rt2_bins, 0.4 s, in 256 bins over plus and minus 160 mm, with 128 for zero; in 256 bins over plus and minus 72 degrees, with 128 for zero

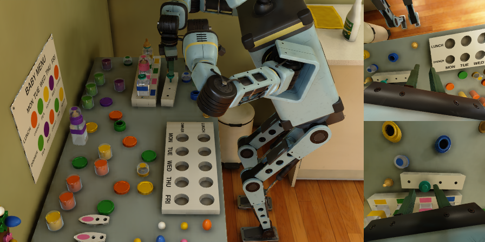R 468 -45 104, 0 0 -100, -18 98 0, 45. L 359 181 194, -1 0 -100, 37 93 0, 26. Base. Camera 383 1473 1050, 2 -78 -63, -100 -2 0

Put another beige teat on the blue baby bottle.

0 128 128 112 128 128 128 150 128 128 128 128 128 128 195 128 128 128
